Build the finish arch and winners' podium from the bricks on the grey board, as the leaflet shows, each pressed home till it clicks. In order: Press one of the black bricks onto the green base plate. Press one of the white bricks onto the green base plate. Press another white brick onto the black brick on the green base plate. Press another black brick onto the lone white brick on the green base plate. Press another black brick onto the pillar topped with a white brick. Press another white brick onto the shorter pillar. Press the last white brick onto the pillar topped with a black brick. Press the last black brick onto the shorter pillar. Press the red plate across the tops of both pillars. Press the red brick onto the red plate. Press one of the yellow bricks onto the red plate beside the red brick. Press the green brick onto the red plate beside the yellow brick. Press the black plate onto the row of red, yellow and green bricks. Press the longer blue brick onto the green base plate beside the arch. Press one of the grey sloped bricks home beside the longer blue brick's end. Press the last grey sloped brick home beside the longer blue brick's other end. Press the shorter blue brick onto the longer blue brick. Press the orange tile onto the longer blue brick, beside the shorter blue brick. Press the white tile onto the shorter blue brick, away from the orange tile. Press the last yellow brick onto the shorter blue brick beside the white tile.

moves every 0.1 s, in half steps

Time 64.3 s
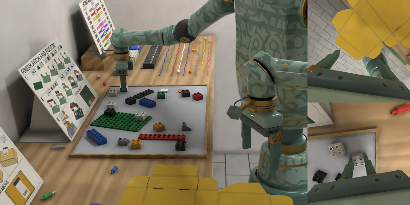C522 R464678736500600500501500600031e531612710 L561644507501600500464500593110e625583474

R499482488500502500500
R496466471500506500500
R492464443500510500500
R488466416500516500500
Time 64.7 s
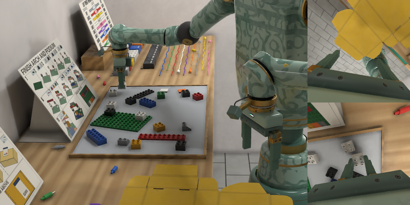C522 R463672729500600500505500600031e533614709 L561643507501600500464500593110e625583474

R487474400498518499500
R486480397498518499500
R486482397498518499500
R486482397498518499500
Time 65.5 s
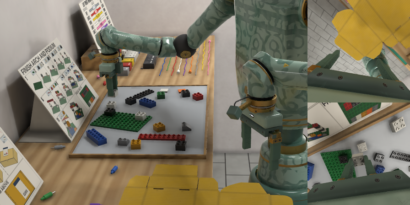C522 R457664682500600500533500595031e528622693 L561644507501600500464501593110e625583474

R488502412500516500500
R490512426497512501500
R494520457
R499524484500502500500
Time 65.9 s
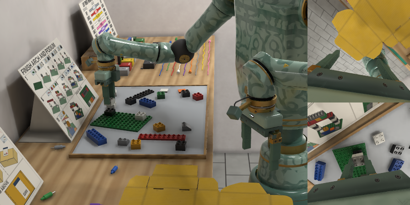C522 R456667669500600500540500592031e525624683 L561644507501600500464500593110e625583474

R499520497
R500512500
hold
hold
hold
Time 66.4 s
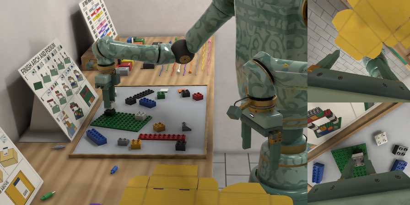C522 R456669668500600500540500592031e525624683 L561644507501600500464500593110e625583474

hold
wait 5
R500502500
R497506501
R497506501
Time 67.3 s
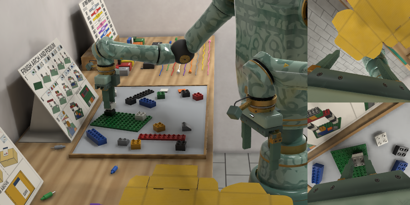C522 R455670669500600500540500592031e525624683 L561644507501600500464500593110e625583474

R500506500
R500508500
R500508500
R500508500
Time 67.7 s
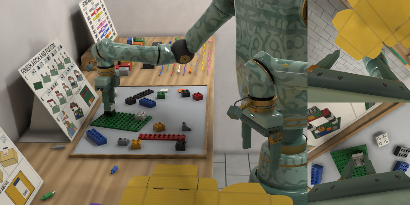C522 R455671669500600500540500592031e525624682 L561644507501600500464500593110e625583474

R502514501
R502518501
R502518501
hold
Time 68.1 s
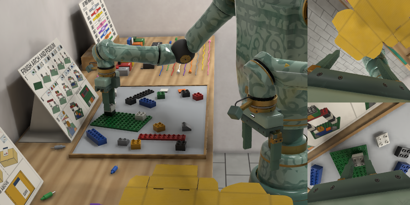C522 R455672669500600500540500592031e525624682 L562644507501600500464500593110e625583474

R502516501
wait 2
R502508501
R502502501500500500517
R502500501
hold
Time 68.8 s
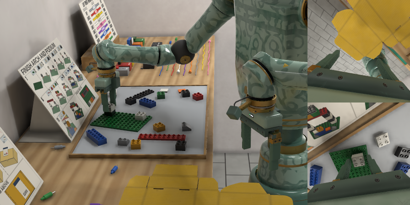C522 R455673669500600500540500592048e525625683 L561644507501600500464500593110e625583474

hold
R501494498
R505476494
R515458483
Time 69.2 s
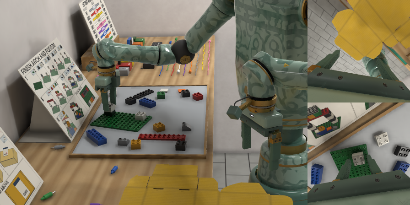C522 R456670668500600500540500592048e525625683 L561644507501600500464500593110e625583474

R536458458500498500500
R556466432500496500500e523520494
R564480420500494500500e520510519
R567492417500494500500e509494536
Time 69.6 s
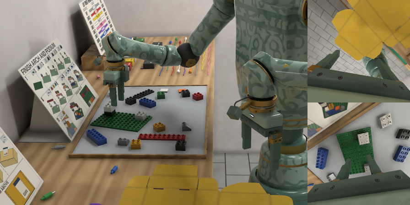C522 R466663655499600500537501593048e530628683 L561644507501600500464500593110e625583474

R571498415499494497500e502490532
R572500413499494497500e495488520
R574502414499492497500
R571500415
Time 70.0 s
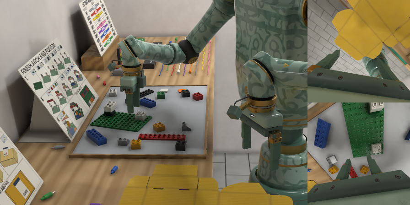C522 R480663639499600501534500594048e530626687 L561643507501600500464500593110e625583474

R572500413498494499500e488500483
R571500415498492499500
R571500415498494499500e483498467
R572500413498494499500e480496459
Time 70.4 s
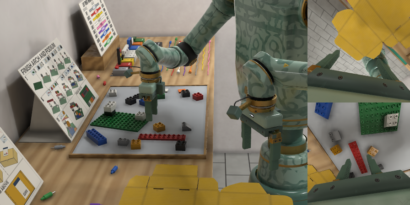C522 R498663619499600500529500596048e527626681 L561643507501600500464500593110e625583474

R569500414498494499500e483500449
R568502415498494499500e482498446
R562512424498494499500e493504447
R553522437498494499500e510514449
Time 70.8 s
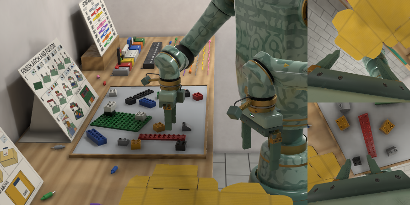C522 R512665601499600500524500597048e524626670 L561644507501600500464500593110e625583474

R536526460e519518465
R516526481e521516484
R505520494
R502512501
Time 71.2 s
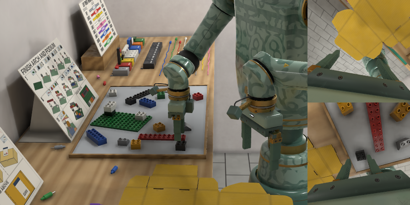C522 R517670595500600500523500597048e528630665 L561644507501600500464500593110e625583474

hold
R500500500
hold
hold
hold
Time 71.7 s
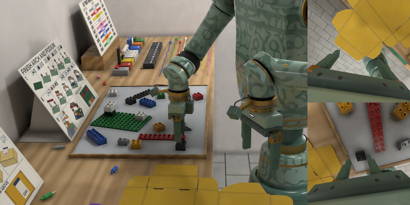C522 R517671595500600500523501597048e528630665 L561644507501600500464500593110e625583474

R506508505
R512520508500498500500
R508528506
R504530502
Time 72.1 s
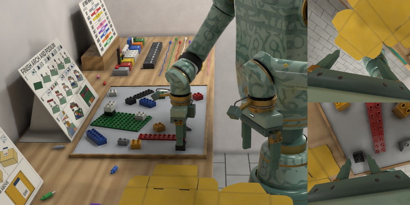C522 R519674597500600500522500598048e530631666 L561644507501600500464500593110e625583474

R500524500
R500516500
R502510501
hold
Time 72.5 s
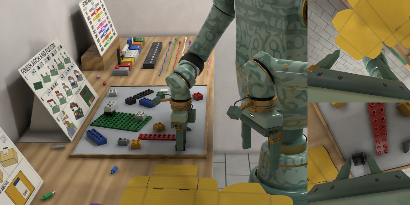C522 R519679596500600500522501598048e532632667 L561644507501600500464500593110e625583474

hold
hold
R499500502500500500460
R499500502500500500460
R500500500500500500460
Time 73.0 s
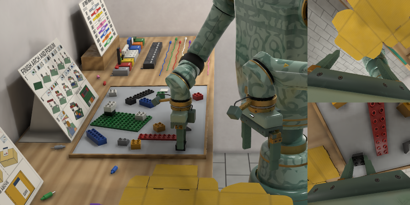C522 R519679597500600499522501598031e532632667 L561644507501600500464500593110e625583474

hold
R496492507
R489480523500502500500
R475474546500504500500
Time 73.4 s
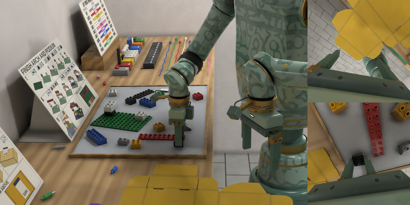C522 R517676600500600499523501597031e531632669 L561644507501600500464500593110e625583474

R462474568501506498500
R454474584501508498500e490478571
R451476590500508500500e494476575
R451478590502508501500e497470574
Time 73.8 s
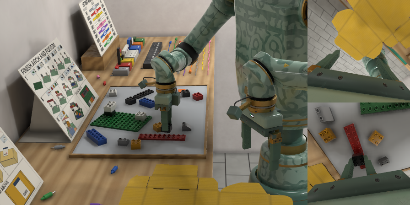C522 R507671618500600499528501596031e528627684 L561644507501600500464500593110e625583474

R450478589502508501500e497466570
R451478590500508500500e500464567
R452480588501508498500e504464564
R450480589500508500500e504462560
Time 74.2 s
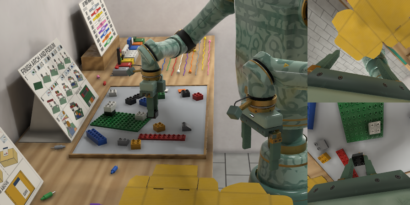C522 R495666637500600499534501594031e528619699 L561643507501600500464500593110e625583474

R451482590500508500500e508464555
R455490583502508501500
R460504572502508501500
R473516551
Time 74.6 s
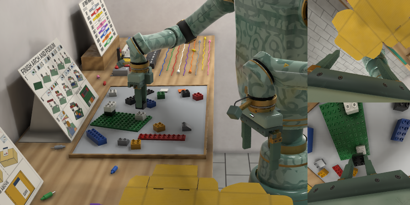C522 R486665654500600500540500592031e530612709 L561644507501600500464500593110e625583474

R488522525500502500500
R496522507
R499516502
R500508500
